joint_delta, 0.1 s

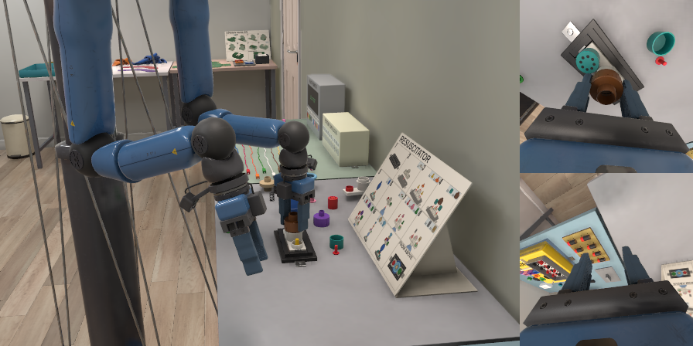R joints 15 -13 122 0 -89 -26, 416 -305 178, 33 -9 -94, -17 97 -15, 52. L joints -22 -5 98 0 -93 -96, 379 98 69, 0 0 -100, 89 -46 0, 49. Torso joints 816. Base. Camera 688 -1073 623, -30 89 -33, 95 31 -3

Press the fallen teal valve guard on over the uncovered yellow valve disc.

L498500500499501232490 B500500500
